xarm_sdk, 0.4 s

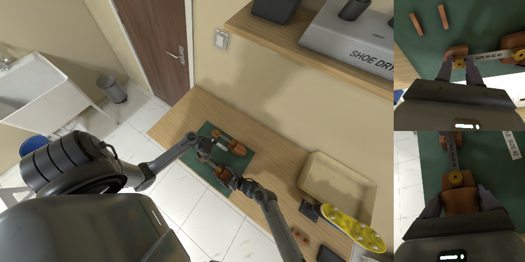R 388 11 29, -10 66 -74, 99 15 0, 81. L 360 173 59, 0 0 -100, -17 -98 0, 34. Base. Camera 198 46 903, 26 32 -91, 77 -64 0
right.set_servo_cartesian([387.6, 11.0, 28.7, -179.9, -41.9, 98.9])
right.set_gripper_position(733)
left.set_servo_cartesian([360.4, 173.0, 59.4, -179.8, 0.0, -10.0])
left.set_gripper_position(309)
base.move(0.0, 0.0, 0.0)

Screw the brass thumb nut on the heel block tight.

right.set_servo_cartesian([388.0, 11.1, 29.0, -179.9, -41.9, 98.7])
right.set_gripper_position(642)
left.set_servo_cartesian([360.1, 172.1, 60.5, -179.8, 0.0, 31.0])
base.move(0.0, 0.1, 0.0)
